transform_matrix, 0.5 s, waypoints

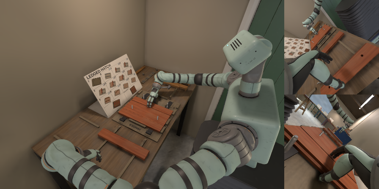R 541 -88 34, -2 30 -95, -1 95 30, 65, tips 13 1 104, 18 77 105, 3 78 105. L 521 467 108, 0 12 -99, -4 99 12, 70, tips 13 2 104, 17 -81 106, 3 -81 105. Base. Camera 191 628 713, 41 -68 -60, -85 -52 1
right matrix: -1.000 -0.009 -0.020 0.541 -0.014 0.954 0.298 -0.088 0.016 0.298 -0.954 0.034; gripper: 0.065; thumb: 0.013 0.001 0.104; index: 0.018 0.077 0.105; middle: 0.003 0.078 0.105
left matrix: -0.999 -0.035 -0.001 0.521 -0.035 0.992 0.119 0.467 -0.004 0.119 -0.993 0.108; gripper: 0.070; thumb: 0.013 0.002 0.104; index: 0.017 -0.081 0.106; middle: 0.003 -0.081 0.105
base: 0.000 0.000 0.000

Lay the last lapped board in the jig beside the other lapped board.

right matrix: -1.000 -0.009 -0.020 0.541 -0.014 0.954 0.299 -0.081 0.016 0.299 -0.954 0.033; gripper: 0.064; middle: 0.003 0.079 0.105
left matrix: -0.999 -0.035 0.000 0.521 -0.035 0.992 0.120 0.467 -0.004 0.120 -0.993 0.108
